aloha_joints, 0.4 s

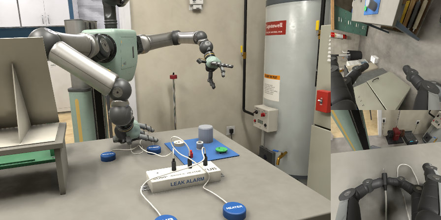R joints 17 98 -49 106 -59 49 76, 278 -390 18, -18 74 -64, 93 34 14, 6, tips 0 -15 128, 23 87 141, 0 9 132, -23 94 137. L joints 103 60 -101 115 -43 10 103, 573 124 181, 33 -62 -71, -54 50 -68, 80, tips 0 50 145, 23 -103 129, 0 -48 146, -23 -103 129. Torso joints 615. Base. Camera 694 -1409 391, -25 94 -23, 97 25 -4
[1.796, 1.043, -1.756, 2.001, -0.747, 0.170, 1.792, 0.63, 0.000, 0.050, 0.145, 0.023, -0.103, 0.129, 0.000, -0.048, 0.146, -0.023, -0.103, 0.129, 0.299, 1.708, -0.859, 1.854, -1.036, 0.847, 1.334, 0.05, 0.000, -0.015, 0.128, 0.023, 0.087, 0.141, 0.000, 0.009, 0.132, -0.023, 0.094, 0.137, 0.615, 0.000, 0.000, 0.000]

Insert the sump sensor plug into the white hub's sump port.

[1.795, 1.042, -1.756, 2.001, -0.746, 0.169, 1.791, 0.63, 0.000, 0.050, 0.145, 0.023, -0.103, 0.129, 0.000, -0.047, 0.147, -0.023, -0.102, 0.130, 0.318, 1.744, -0.852, 1.883, -1.038, 0.873, 1.356, 0.00, 0.000, -0.003, 0.121, 0.023, 0.077, 0.145, 0.000, -0.013, 0.115, -0.023, 0.081, 0.144, 0.615, 0.000, 0.000, -0.001]
